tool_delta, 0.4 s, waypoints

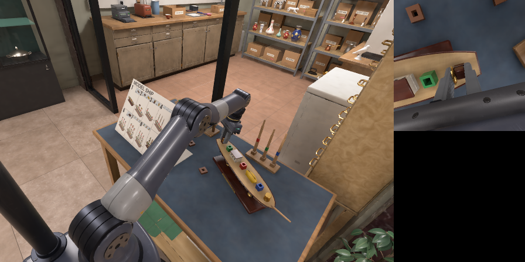R 181 638 757, -15 99 -3, -40 -3 92, 20. Base. Camera 1506, 5 62 78, 100 -8 0

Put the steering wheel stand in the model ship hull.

R500500504500500500516 B500500500
